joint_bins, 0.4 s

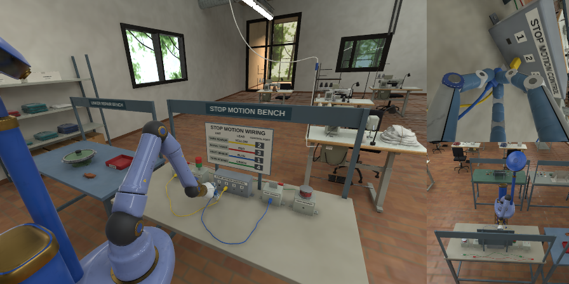R joints -12 41 -23 131 -14 -46 80, 590 -66 923, 81 -6 -59, 24 -88 41, 8, tips 0 -14 145, 5 2 142, -14 8 145. Torso joints 579. Base. Camera -237 -474 1604, 84 40 -37, 42 -91 -5

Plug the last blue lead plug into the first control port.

123 140 129 108 133 134 132 0 128 128 128 128 128 128 128 128 128 129 128 128 128
